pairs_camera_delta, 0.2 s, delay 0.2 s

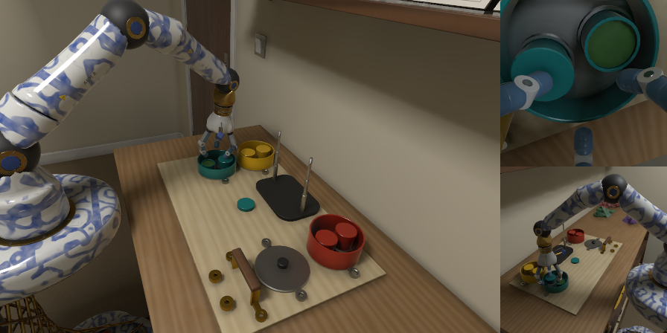R -114 -52 1032, -19 79 59, -88 -40 26, 61, tips 0 -37 145, 34 20 146, -35 20 146. Base. Camera 589, 5 -84 -54

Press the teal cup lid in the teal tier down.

position x=-2 y=-5 z=-3 rotation rx=+0.3 ry=-1.0 rz=+1.3 grip=+9 thumb thumb_x=+0 thumb_y=-10 thumb_z=+3 index index_x=+2 index_y=+1 index_z=+0 middle middle_x=-2 middle_y=+1 middle_z=+0 | base forward=+0 left=+0 turn_left=+0.1
